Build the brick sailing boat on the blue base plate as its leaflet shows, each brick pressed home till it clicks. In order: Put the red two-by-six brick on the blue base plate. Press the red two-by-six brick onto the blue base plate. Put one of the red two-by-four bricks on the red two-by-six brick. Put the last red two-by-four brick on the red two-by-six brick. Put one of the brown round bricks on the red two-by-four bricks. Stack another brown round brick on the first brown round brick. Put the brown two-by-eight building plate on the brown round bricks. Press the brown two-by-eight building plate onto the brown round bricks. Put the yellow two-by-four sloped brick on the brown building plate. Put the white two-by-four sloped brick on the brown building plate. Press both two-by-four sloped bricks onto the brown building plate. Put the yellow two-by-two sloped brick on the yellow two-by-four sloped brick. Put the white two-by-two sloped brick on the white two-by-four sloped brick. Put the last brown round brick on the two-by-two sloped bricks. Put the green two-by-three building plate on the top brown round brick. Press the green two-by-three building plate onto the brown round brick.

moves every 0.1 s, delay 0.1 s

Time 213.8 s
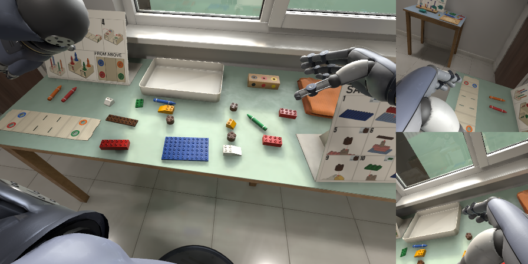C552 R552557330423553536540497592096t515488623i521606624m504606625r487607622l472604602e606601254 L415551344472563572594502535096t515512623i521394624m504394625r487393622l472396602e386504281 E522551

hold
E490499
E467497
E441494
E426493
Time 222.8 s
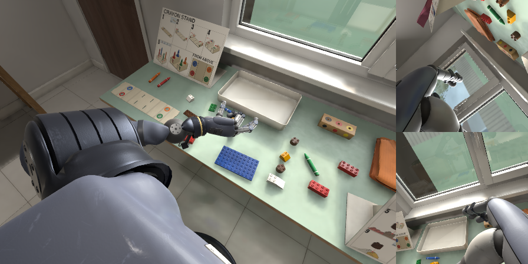C555 R591556297447553566576496565096t515488623i521606624m504606625r487607622l472604602e606599205 L528621354552504585415497552096t515512623i523394624m506394625r490460566l478461560e406602306 E549554

L473526507487477494500e499514469
L475523504489481496500e499509477
L479520502491484497500e500507481
L484516500493488498500e501506484
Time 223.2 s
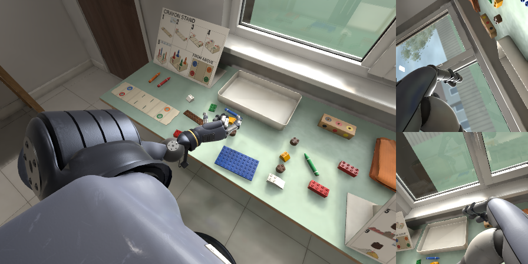C555 R591556297447553566576496565096t515488623i521606624m504606625r487607622l472604602e606599205 L515633357522519596403512520096t515512623i523394624m506394625r490460566l478461560e406606294 E549554

L489510499496492499500e501504489
L494506499498495500500e500502494
hold
L500500500
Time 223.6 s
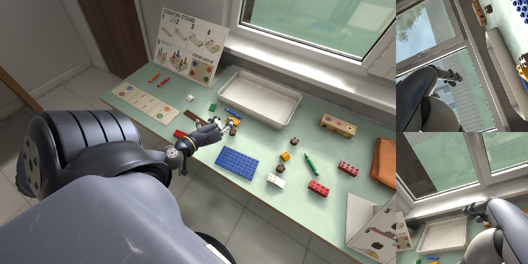C555 R591556297447553566576496564096t515488623i521606624m504606625r487607622l472604602e606599205 L512636357514523596402514511096t515512623i523394624m506394625r490460566l478461560e406608291 E549554

hold
hold
L499500509494496500500t500499500i500503501
L498500519487492501500t500493502i500506502m500504501r500500499l500500499
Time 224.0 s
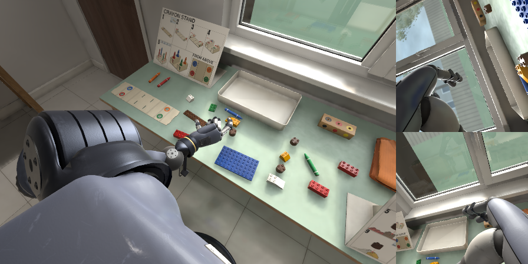C555 R591556297447553566576496564096t515488623i521606624m504606625r487607622l472604602e606600205 L511637359510528595401514506096t515511623i523396625m506394625r490460566l478461560e407608293 E549554

L498500527481488502500t500497501i500505501m500503500r499500500
L496502531477485502500t500494501i500505500m500504500r499500500
L495503531475484500500t500496500m500504499r500500501l501500500
L494503528474484498500t500496500i501503500m500504500
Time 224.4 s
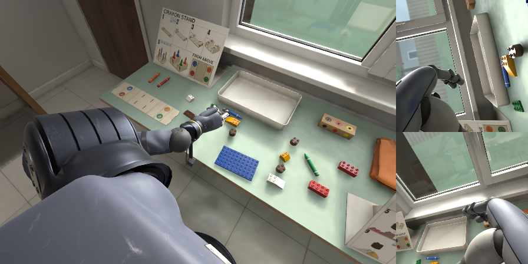C555 R591556297447553566576497564096t515488623i521606624m504606625r487607622l472604602e606600205 L509638370493554584402512484089t515505625i523402625m506399625r490460566l478461559e411603310 E549554

L491504526474484496500t500496500i501503500m500505500
L487505524475483495500t500496500i500505500m500505500
L483507517476483493500t500496500m500505500
L480509510477483491500t500496500i500504500m500505500
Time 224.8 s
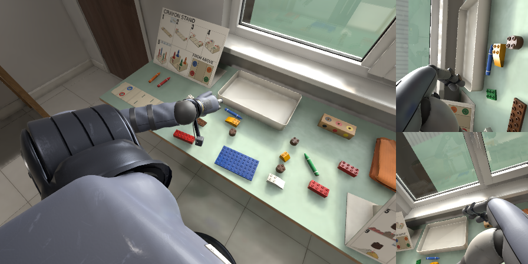C555 R591556297447553566576497564096t515488623i521606624m504606625r487607622l472604602e606600205 L502642379481584551411508454077t515499625i524408625m506406625r490460566l479461559e413599320 E549554

L478511502478483489500t500496500i500504500m500505500
L477510495479483488500t500496500i500505500m500505500
L477509490479483487500t500496500i500504500m500505500
L478509488480483486500t500496500i500505500m501505500
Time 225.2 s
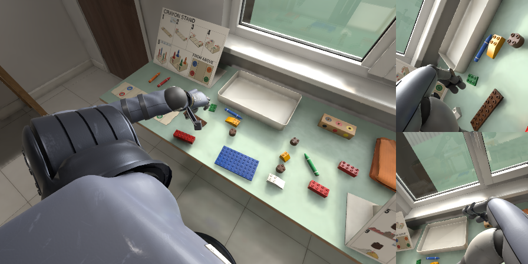C555 R591556297447553566576496565096t515488623i521606624m504606625r487607622l472604602e606600205 L494647376487597523425505434068t515495625i524413625m506411625r490460566l479461559e409597316 E549554

L479510486482483485500t500496500i500504500m501505500
L478511485483482484500t500496500i500505500m500505500
L477514485484482483500t500496500i500504500m500505500
L477516486486483483500t500496500i500505500m500505500
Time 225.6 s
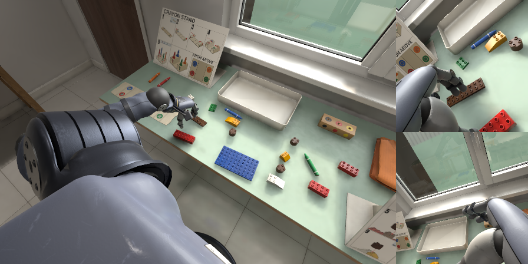C555 R591556297447553566576497565096t515488623i521606624m504606625r487607622l472604602e606600205 L485652369509600496445502416057t515490625i524418625m506418625r490460566l479461559e403599302 E549554

L482519488491488487500t500496500m500504500
L489519492495493492500t500496500
L495513496i500502500m500502500r500500499
L499505499499499499500t500491499i500505499m500505499r500499498l500499498
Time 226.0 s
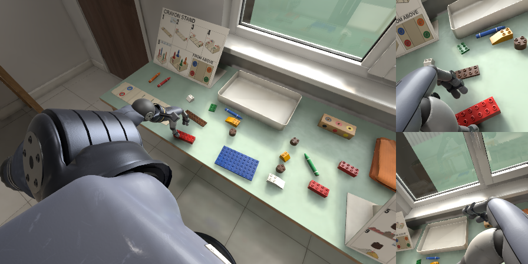C555 R591556297447553566576496565096t515488623i521606624m504606625r487607622l472604602e606600205 L480658365523597489456500410049t515486625i524422626m506422625r490460566l479461559e402602293 E549554

Lt500498500i500501500m500501500r500499500l500499500
Lt500501500i500498500m500499500r500500501l500500501
L500501500t500502500i500499500m500499500
L502507501
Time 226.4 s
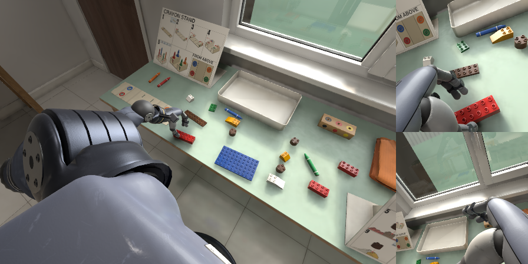C555 R591556297447553566576496564096t515488623i521606624m504606625r487607622l472604602e606600205 L480659365524596489457500410046t515484624i524423625m506423625r490460566l479461560e402602293 E549554

L504516503
L505524503
L504528503
L502525502
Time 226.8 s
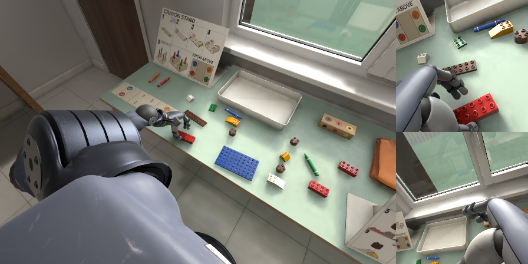C555 R591556297447553566576496564096t515488623i521606624m504606625r487607622l472604602e606600205 L482668366524596488457500410045t515483624i524424625m506423625r490460566l479461560e405606293 E549554

L501519501
L500510500
hold
hold
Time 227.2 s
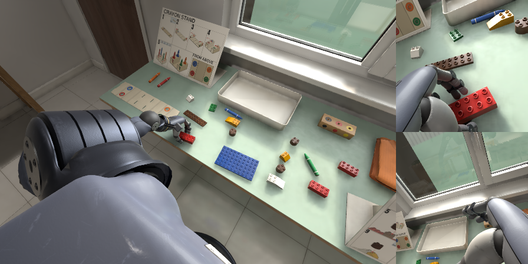C555 R591556297447553566576496564096t515488623i521606624m504606625r487607622l472604602e606600205 L482673367524596489457500410045t515483624i524424625m506423625r490460566l479461560e407607294 E549554

Lt500498500i500502500m500502500
Lt500495500r500500499l500500499
Lt500498500l501500500
Lt500494499i500502500m500502500l500500499
Lt500498500i500502500m500502500l500500501
Lt500490500i500510500m500510500
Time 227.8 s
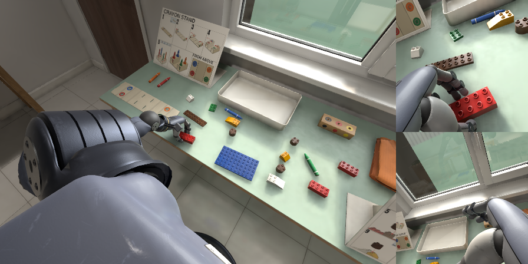C555 R591556297447553566576496564096t515488623i521606624m504606625r487607622l472604602e606600205 L482673367524596489457500410036t515478624i523427625m506426625r490460566l479461559e407607293 E549554

Lt500495500i500503500m500503500l501500500
Lt501482495i499509498m500508497r500500498l501500497
Lt503470489i498514496m499513495r500500497
Lt503468487i498517495m499516494r500500497
